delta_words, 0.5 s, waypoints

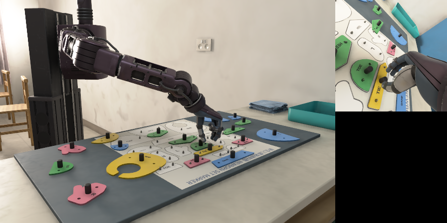R 129 278 825, 6 100 -5, 90 -3 44, 23, tips 13 22 105, 20 57 105, 5 57 106, -9 33 54, -19 34 48. Base. Camera 333, 0 23 97, 100 0 0

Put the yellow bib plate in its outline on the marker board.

R left 160 up 22 near 65 tipaway 2 ccw 10 tipleft 3 close 1t500500500i500501500m500499500r500500502l501499502 B500500500
